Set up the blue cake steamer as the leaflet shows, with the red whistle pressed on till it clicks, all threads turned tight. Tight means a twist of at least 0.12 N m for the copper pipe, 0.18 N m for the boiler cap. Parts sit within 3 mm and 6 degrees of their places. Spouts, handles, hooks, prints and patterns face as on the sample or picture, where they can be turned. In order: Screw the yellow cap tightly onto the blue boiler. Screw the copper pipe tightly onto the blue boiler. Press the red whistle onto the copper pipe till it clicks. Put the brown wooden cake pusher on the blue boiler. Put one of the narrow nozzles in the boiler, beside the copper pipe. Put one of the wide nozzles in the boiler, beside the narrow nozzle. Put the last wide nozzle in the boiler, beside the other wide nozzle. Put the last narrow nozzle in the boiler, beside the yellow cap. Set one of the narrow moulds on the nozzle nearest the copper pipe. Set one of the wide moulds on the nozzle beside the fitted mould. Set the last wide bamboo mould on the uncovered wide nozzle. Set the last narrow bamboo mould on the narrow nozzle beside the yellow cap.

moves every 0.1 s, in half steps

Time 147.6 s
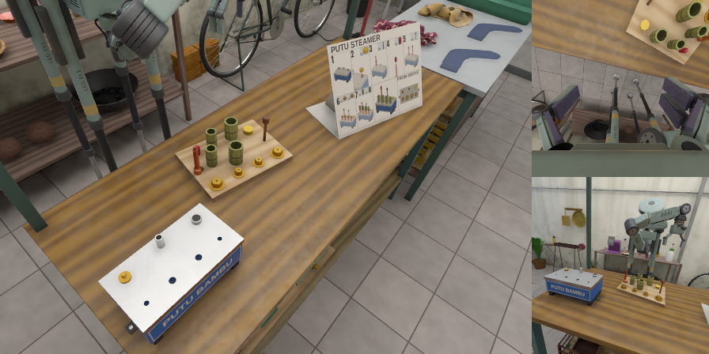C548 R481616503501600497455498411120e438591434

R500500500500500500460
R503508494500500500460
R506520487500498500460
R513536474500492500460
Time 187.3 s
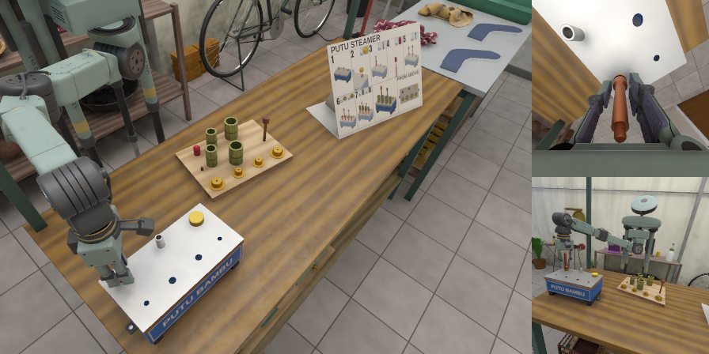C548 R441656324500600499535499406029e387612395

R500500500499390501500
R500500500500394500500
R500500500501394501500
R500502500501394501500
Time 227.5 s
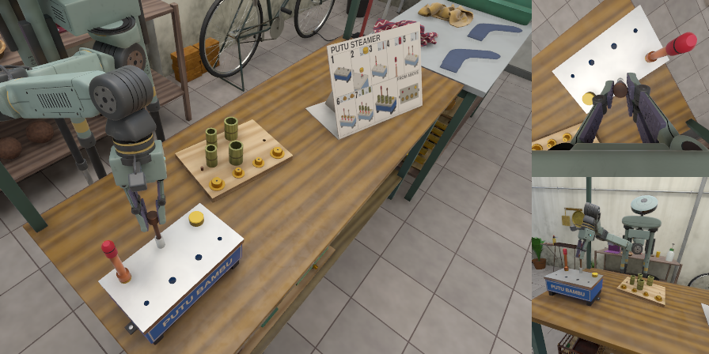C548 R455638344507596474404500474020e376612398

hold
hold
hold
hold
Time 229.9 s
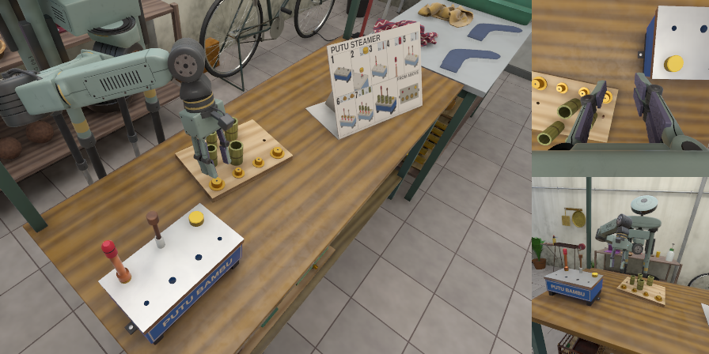C548 R483648391522596482439499421045e382613395

R549552583501466499500
R548552581501466499500
R548550581500466500500
R549550583500466500500
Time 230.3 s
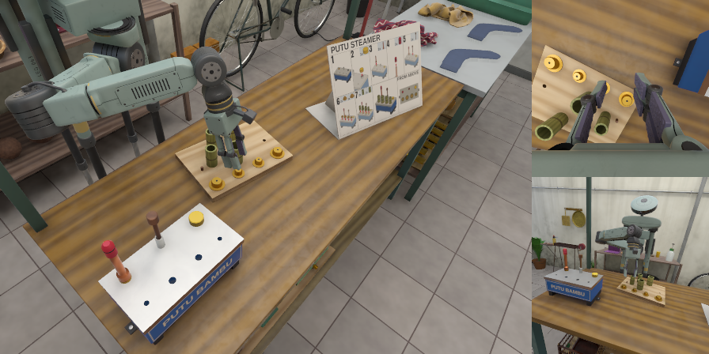C548 R494659409526596488461499408045e391618393

R548550581500466497500e553534489
R546550583500468497500
R542546573501478499500
R537538563501486499500
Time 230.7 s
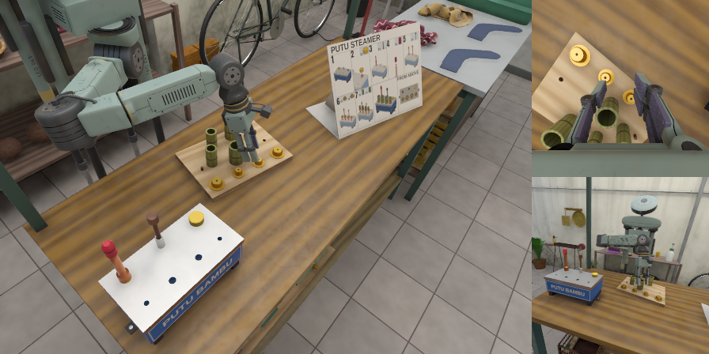C548 R504670426529596494480500402045e404623391

R528530547
R518520530
R508508515
hold
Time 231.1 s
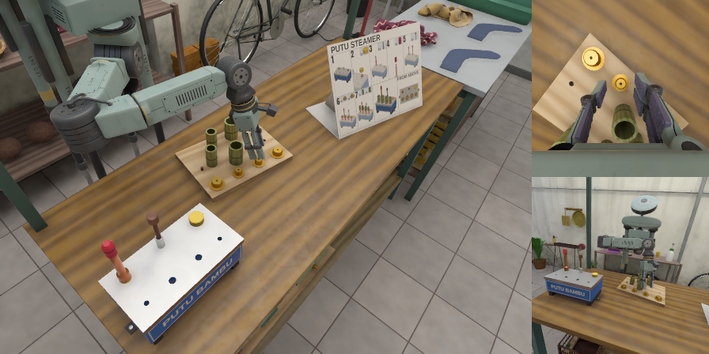C548 R507673432529595494481500402045e411624391

hold
hold
hold
R501514499
R501530499
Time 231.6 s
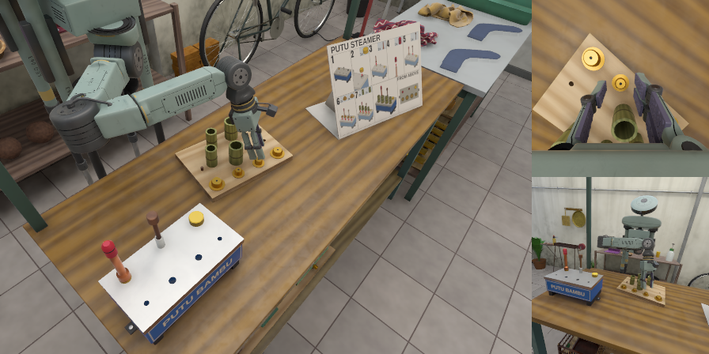C548 R507673432530595494481500402045e410625391

R500540500
R500538500500500500472
R499532501
R500520500
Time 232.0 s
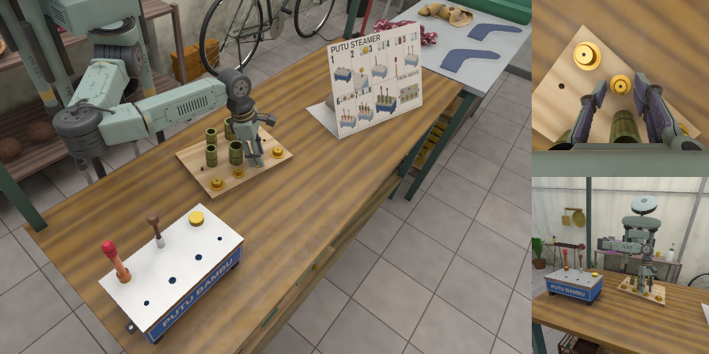C548 R507682432529595495481500402045e410629391

R500510500
R500504500
R500502500
hold
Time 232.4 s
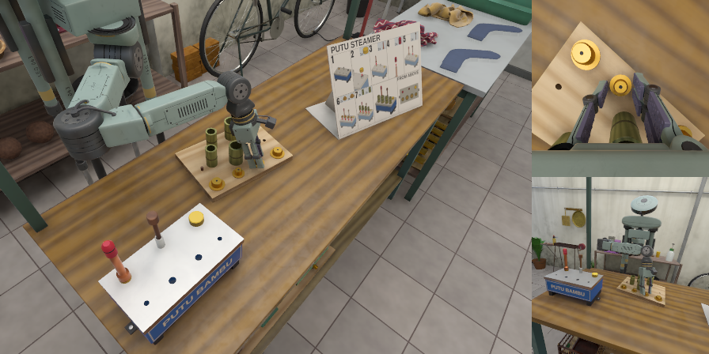C548 R507683432529595494481500402037e410629391

hold
hold
hold
hold
